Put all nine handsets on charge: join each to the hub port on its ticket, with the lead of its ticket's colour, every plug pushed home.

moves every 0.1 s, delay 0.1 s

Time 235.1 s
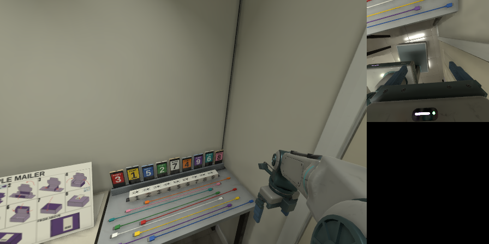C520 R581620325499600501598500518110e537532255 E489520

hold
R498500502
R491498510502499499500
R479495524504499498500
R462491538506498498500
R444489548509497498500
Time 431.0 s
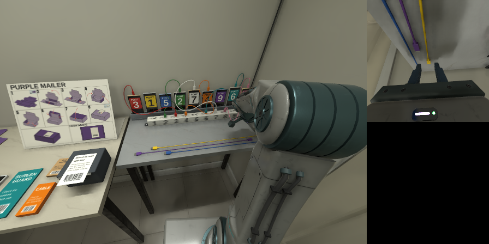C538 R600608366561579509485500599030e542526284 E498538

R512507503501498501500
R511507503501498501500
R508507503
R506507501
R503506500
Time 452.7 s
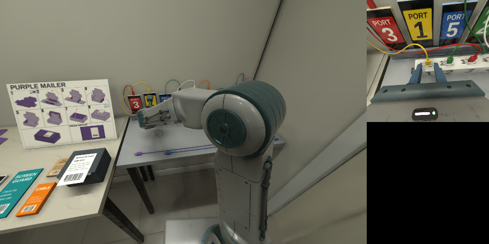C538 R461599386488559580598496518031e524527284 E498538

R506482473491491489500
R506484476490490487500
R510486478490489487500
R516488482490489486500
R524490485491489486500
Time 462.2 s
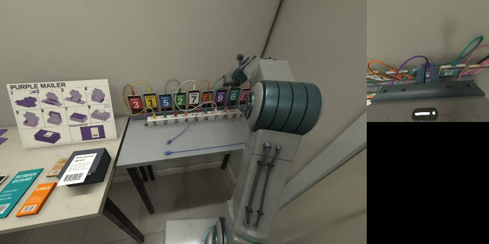C538 R565568427488562578599500516011e544531299 E498538

R496504497
R497504498
R495502499
R493501500
R493500500500501500500
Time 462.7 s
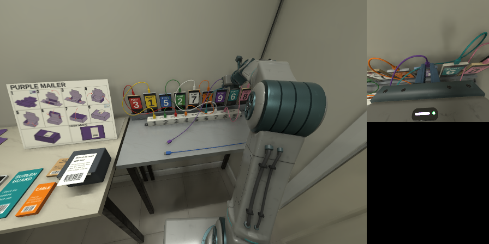C538 R563570426488561578599500516011e544530297 E498538

R493500501
R493499501
R492500501
R493500501
R494500501
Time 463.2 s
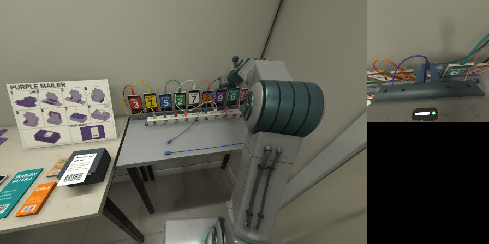C538 R559570427489561579599500515011e542530297 E498538

R499500500
R503500499
R506499499
R506500500
R507500500
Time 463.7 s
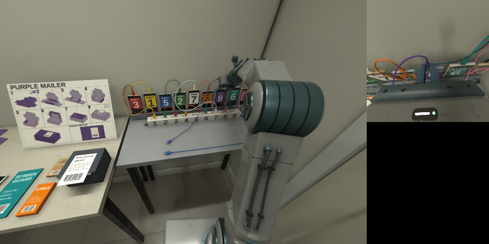C538 R559570427489561579599500515011e543530297 E498538

R506500499
R504499499
hold
hold
hold
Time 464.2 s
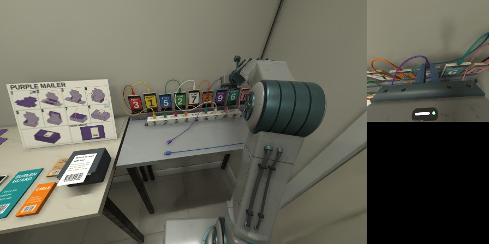C538 R561570427489561579599500515011e543530297 E498538

hold
R500500501500499500500
R500501501
R500504501
R500505500
R500507500499500500500
R500508501
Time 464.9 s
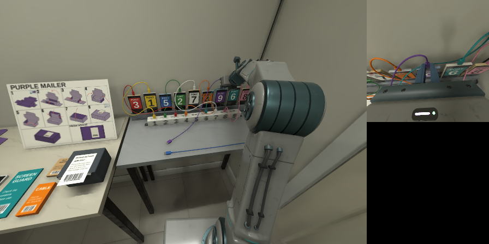C538 R561571427488560579599500516011e544530297 E498538

R500510501498500499500
R500512502
R500513502497500500500
R500515503
R500514503497500500500
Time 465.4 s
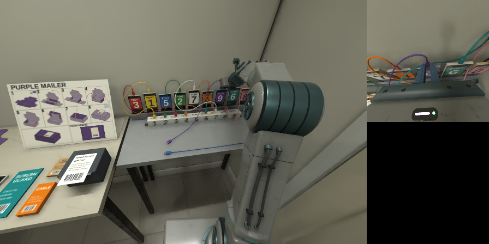C538 R561572427488561579599499515011e544530298 E498538

R500516503
R500519503496500500500
R500500501500500500500
R500499501
hold
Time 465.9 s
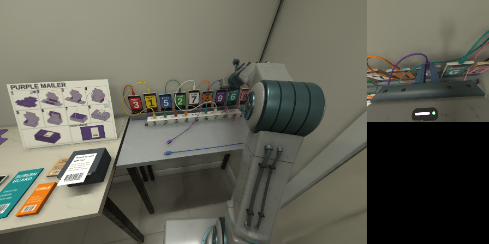C538 R561573427488561579599499515011e544530297 E498538

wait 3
R500498500
hold
R501498499
hold
hold
R500498499500500500517
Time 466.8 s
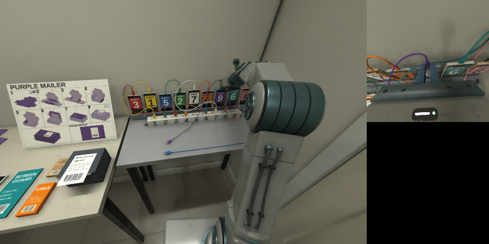C538 R561573427488561579599499515011e544530297 E498538

hold
hold
hold
R501499496
R503496487499501500500
R505493476496502501500
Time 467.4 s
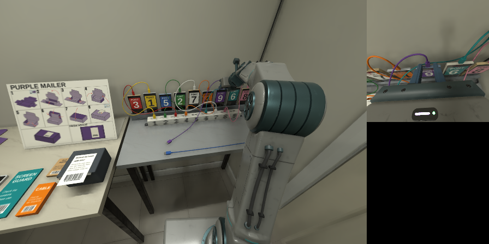C538 R561572426488561579599499515028e543529295 E498538

R506492466492502502500
R506493459487503503500
R507493455484505504500
R504496456482506504500
R499499460481506504500
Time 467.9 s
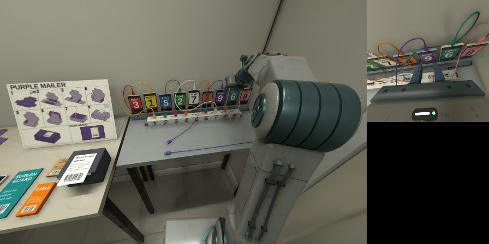C538 R564569407490574567599506509028e542526285 E498538

R490502465480506504500
R483504470480506505500
R475506474480506505509
R470508476480506505500
R465509478480506504500
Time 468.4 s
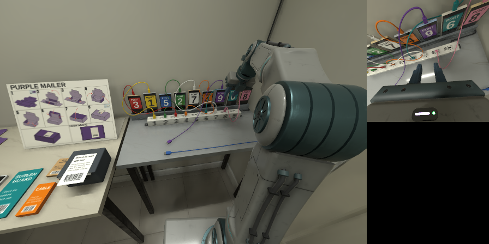C538 R557570391488591541599515494037e540526284 E498538

R463509480481506504500
R460511482481506505500
R458512482480506505500
R457512483480505505500
R455512484481505505500
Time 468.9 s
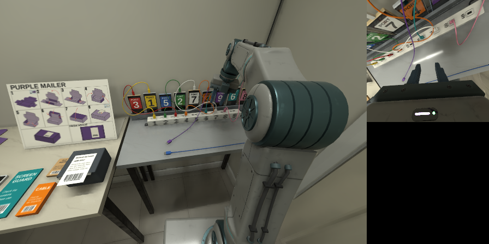C538 R537575381483598510596519478037e537527290 E498538

R455512485481506505500
R454513485481506505500
R455513486481506505500
R456513486481506505500
R457514486481506505500
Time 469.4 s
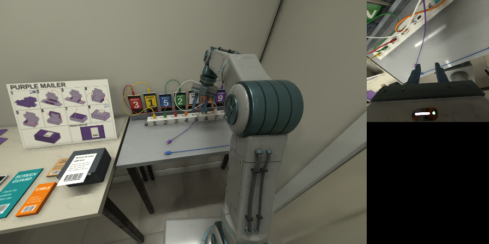C538 R515582374474595480591517462037e532531299 E498538

R459515485481506505500
R461516486481506505500
R464518486481506505500
R470521487481505505500
R478525488482506505500
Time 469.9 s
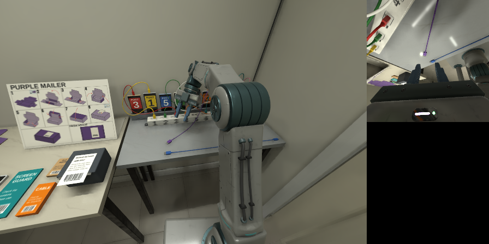C538 R495590367463581454585509448037e528536309 E498538

R485529490484505504500
R490531490486504503500
R492529490490503503500
R494524491495502502500
R497516494
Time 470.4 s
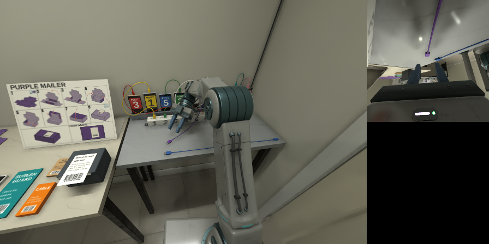C538 R488604362455565439581501441037e527540315 E498538

R498507497500500500500
hold
hold
hold
R500501499500503500485
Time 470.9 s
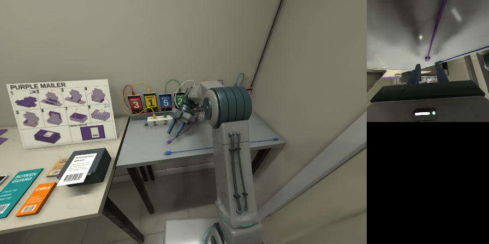C538 R487607361455565439581501441037e527540315 E498538

R498503497499507500500
R497505494499510500500
R496506494500511499500
R497505494500510499500
R497505495500508500500
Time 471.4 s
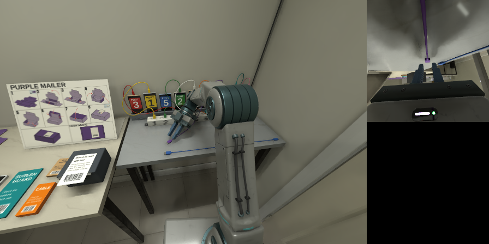C538 R485610358445565447570500428022e528537311 E498538

R497506496500505500500
R497506497
R497506498
R499506499
R500504500
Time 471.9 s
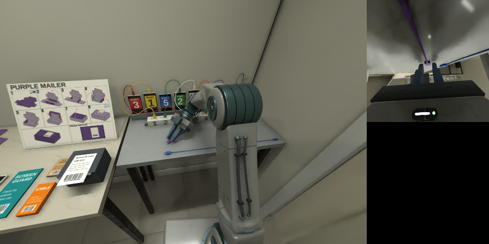C538 R484613357444565448568500426022e528536310 E498538

R500503500
R500501500
R500500500500500500478
hold
hold
